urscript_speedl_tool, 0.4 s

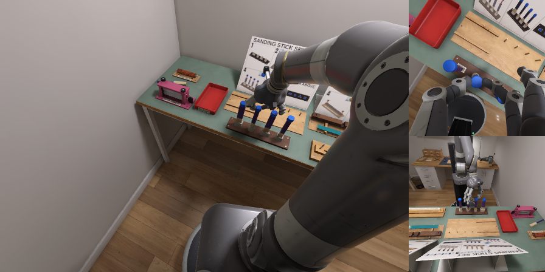R 241 541 540, 1 93 37, 100 -3 5, 20, tips 0 -23 175, 30 95 176, 0 20 177, -30 94 176. Base. Camera 715, 0 82 58, 100 0 0

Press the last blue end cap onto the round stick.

speedl(in_tool([-0.007, 0.000, 0.017, 0.00, 0.00, 0.00]), a=5)
rq_move(248)
set_thumb([0.000, 0.020, -0.012])
set_index([0.000, 0.000, 0.000])
set_middle([0.000, -0.028, -0.021])
set_ring([0.000, 0.000, 0.000])
set_base([0.000, 0.000, 0.000])
